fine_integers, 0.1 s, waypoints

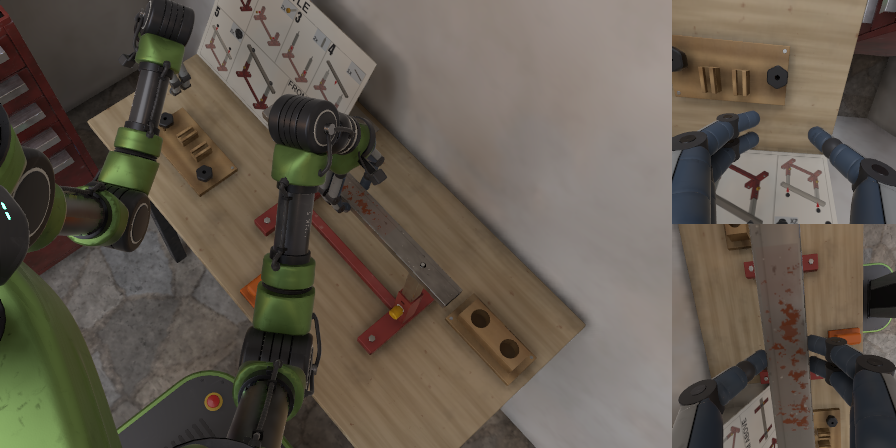R 530 85 274, 0 -20 -98, -100 0 0, 34, tips 0 -22 145, 12 28 147, -12 28 146. L 461 572 135, 0 0 -100, 0 100 0, 47, tips 0 32 145, 12 -32 146, -12 -32 146. Base. Camera 143 -264 1270, 30 29 -91, 76 -65 4
52993,8543,27426,21138,-21220,2114,3356,0,-2224,14451,1152,2838,14654,-1151,2846,14606,46134,57196,13527,-13,31401,34,4699,0,3237,14495,1151,-3154,14601,-1152,-3190,14638,0,0,0

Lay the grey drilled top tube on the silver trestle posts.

52961,8529,26607,21134,-21122,2188,1882,0,394,13341,1152,353,13847,-1152,468,13902,46175,57184,13511,-31,31331,-36,4775,0,3291,14479,1151,-3165,14597,-1151,-3197,14632,-50,12,1
